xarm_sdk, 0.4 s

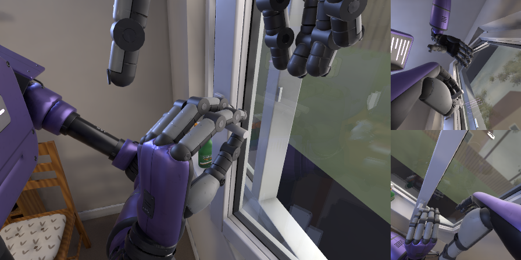R 522 -208 587, 0 0 -100, 100 0 0, 168, tips 26 -19 216, 37 182 218, 7 183 219, -22 184 213, -49 181 180. L 604 -112 439, 85 44 28, 29 4 -96, 23, tips 26 -56 217, 36 -103 218, 7 -106 218, -21 -109 213, -48 -109 191. Camera 432 -453 636, 24 85 -48, 96 -27 -1
right.set_servo_cartesian([522.4, -208.5, 586.9, -180.0, 0.2, 89.9])
right.set_gripper_position(850)
right.move_thumb(26.1, -18.5, 216.2)
right.move_index(36.9, 182.3, 218.3)
right.move_middle(6.9, 183.1, 219.3)
right.move_ring(-21.9, 183.8, 212.8)
right.move_little(-49.1, 180.7, 180.0)
left.set_servo_cartesian([603.8, -111.9, 439.5, -73.7, -5.6, -64.5])
left.set_gripper_position(114)
left.move_thumb(25.6, -56.1, 216.7)
left.move_index(36.4, -103.5, 218.0)
left.move_middle(7.0, -106.3, 218.4)
left.move_ring(-21.2, -109.0, 212.6)
left.move_little(-47.6, -108.8, 191.2)

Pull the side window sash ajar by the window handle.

right.set_servo_cartesian([522.4, -208.4, 587.0, -180.0, 0.1, 89.9])
left.set_servo_cartesian([600.3, -113.6, 438.6, -73.7, -5.7, -64.5])
left.set_gripper_position(184)
left.move_thumb(26.3, -49.6, 217.4)
left.move_index(36.5, -114.3, 219.2)
left.move_middle(7.0, -114.4, 219.2)
left.move_ring(-21.8, -115.2, 212.6)
left.move_little(-47.9, -119.0, 191.2)
